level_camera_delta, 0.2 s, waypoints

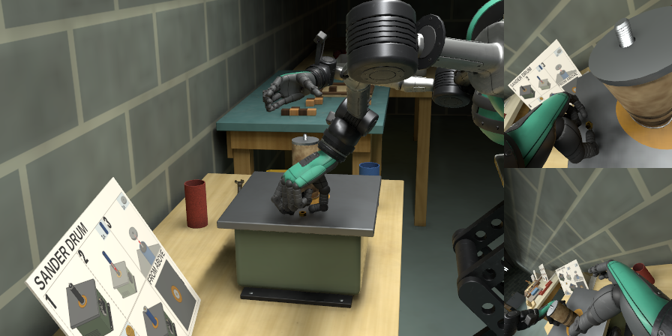R 87 296 1524, 3 18 -98, -100 1 -2, 96, tips 15 -12 123, 21 106 124, 4 106 125, -13 107 122, -28 104 102. L 80 468 1171, 0 100 -1, 99 0 13, 14, tips 17 -26 106, 17 -68 107, 7 -43 73, -10 -41 63, -22 -40 57. Base. Camera 633, -1 30 95, 100 4 0

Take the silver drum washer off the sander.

R500500500t500500500i500500500m500500500r500500500l500500500 L500484500t500500500i500500500m500500501r500501502l500500501 B500500500
